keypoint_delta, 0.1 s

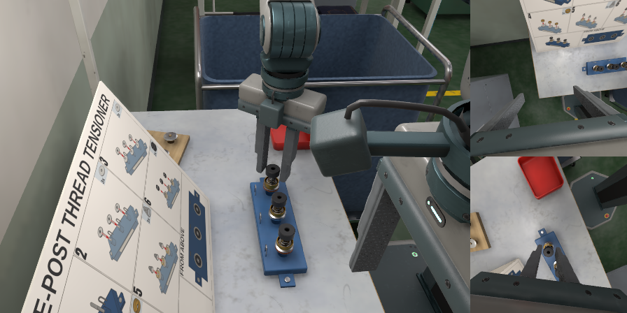R 81 477 515, 0 100 0, 87 0 -50, 35. L 137 310 142, 0 100 0, -11 0 99, 128. Base. Camera 555, 2 66 75, 100 -2 0

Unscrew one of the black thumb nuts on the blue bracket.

R500500500527500523473500476 L500500500500500500500499500 B500500500
